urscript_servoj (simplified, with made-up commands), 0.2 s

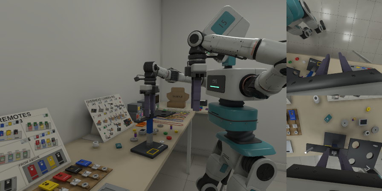R joints 98 -4 -84 51 -87 99 97, 538 34 212, 1 0 -100, -66 -76 0, 38. L joints 128 62 -102 108 -67 105 -146, 391 310 303, 0 0 -100, 22 98 0, 38. Torso joints 352. Base. Camera 658 953 429, -9 -99 -12, -100 9 0
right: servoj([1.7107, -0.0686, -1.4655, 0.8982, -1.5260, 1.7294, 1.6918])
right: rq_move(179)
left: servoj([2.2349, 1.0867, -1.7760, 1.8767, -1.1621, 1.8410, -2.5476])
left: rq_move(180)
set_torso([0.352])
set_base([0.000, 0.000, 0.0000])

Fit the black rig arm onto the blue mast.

right: servoj([1.7103, -0.0709, -1.4659, 0.8934, -1.5261, 1.7305, 1.6895])
right: rq_move(149)
left: servoj([2.2344, 1.0872, -1.7762, 1.8762, -1.1622, 1.8407, -2.5485])
